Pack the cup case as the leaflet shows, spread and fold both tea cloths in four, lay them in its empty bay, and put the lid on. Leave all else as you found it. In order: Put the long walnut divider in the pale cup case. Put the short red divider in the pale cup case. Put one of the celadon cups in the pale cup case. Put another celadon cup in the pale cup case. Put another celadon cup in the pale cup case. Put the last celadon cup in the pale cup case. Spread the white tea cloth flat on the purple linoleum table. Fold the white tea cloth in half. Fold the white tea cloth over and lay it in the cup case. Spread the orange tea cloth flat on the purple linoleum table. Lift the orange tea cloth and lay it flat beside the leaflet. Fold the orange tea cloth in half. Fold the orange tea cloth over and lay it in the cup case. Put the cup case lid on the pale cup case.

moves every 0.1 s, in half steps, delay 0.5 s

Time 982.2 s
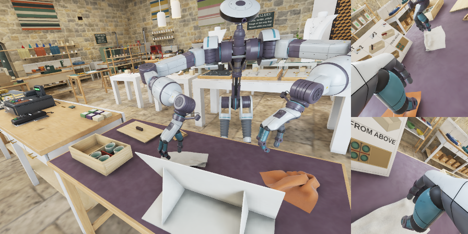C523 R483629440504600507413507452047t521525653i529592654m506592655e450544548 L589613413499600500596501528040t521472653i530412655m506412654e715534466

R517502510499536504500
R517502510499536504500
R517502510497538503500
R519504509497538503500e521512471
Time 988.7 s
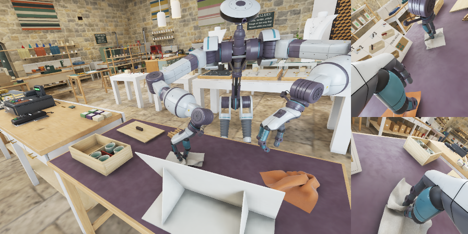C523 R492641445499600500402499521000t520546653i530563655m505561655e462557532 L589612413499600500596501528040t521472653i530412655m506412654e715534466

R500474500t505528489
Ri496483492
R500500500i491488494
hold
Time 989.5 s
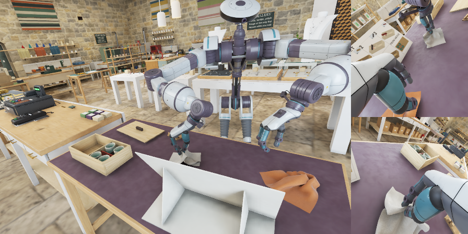C523 R492631445499600500402499521000t520547653i534561654m505561655e460552533 L589612413499600500596501528040t521472653i530412655m506412654e715534466

hold
hold
hold
hold
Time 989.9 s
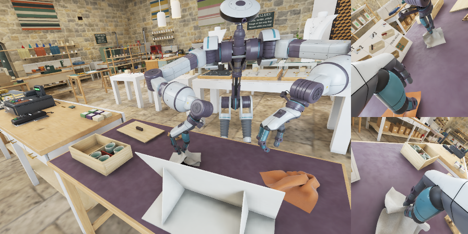C523 R492630445499600500402499521000t521546653i532563655m505561655e461552533 L589612413500600500596501528040t521472653i530412655m506412654e715534466

R502464501500496500500e492478502
R507426502500490500500e486446502
R509402504499488498500e482420503
R508408506499488498500e485410504
R500420506501490496500e483428513
R487440506500490494500e482454524
R466494505501494489500
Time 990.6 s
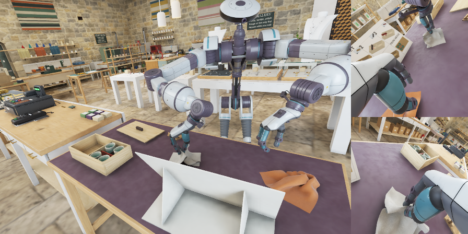C523 R492629445499600501402499520000t521546653i533563655m505561655e460551533 L589613413500600500596500528040t521472653i530412655m506412654e715534466

R447540504500498485500
R433564506500500485500
R426556504498500486500
R420544503498500486500e474508551
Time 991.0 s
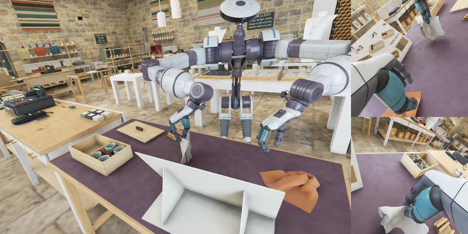C523 R493610446500600499401500512000t521546653i533563655m505561655e457535535 L589612413499600500596501528040t521472653i530412655m506412654e715534466

R417536506498500486500
R415530507497500488500
R413528507497500488500
R411532508497500488500
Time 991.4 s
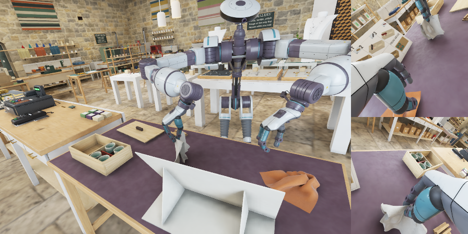C523 R485614447508600500401508509000t521546653i533563655m505561655e452536542 L589613413500600500596500528040t521472653i530412655m506412654e715534466

R415534507499500488500
R429534505499500488500
R445532503497500490500
R455536504498500492500
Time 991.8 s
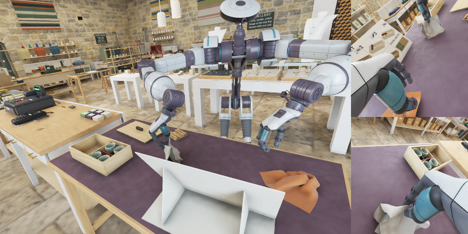C523 R469622449518598499402518509000t521546653i533563655m505561655e448538552 L589612413499600500596501528040t521472653i530412655m506412654e715534466

R459536503498500492500
R459538503498500492500
R463536502498502494500
R476524502499502496500
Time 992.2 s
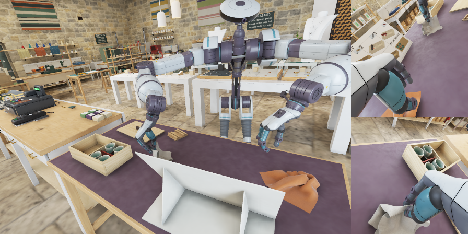C523 R452628450527596499404527508000t521546653i533563655m505561655e445541559 L589612413500600500596501528040t521472653i530412655m506412654e715534466

hold
hold
hold
hold
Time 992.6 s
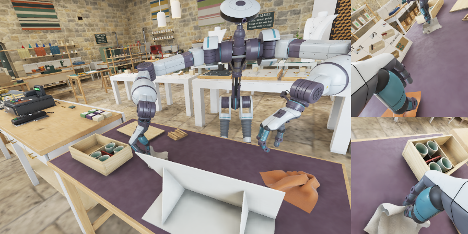C523 R444636451532595498406533508000t521546653i533563655m505561655e445544561 L589612413499600500596501528040t521472653i530412655m506412654e715534466

hold
hold
hold
hold
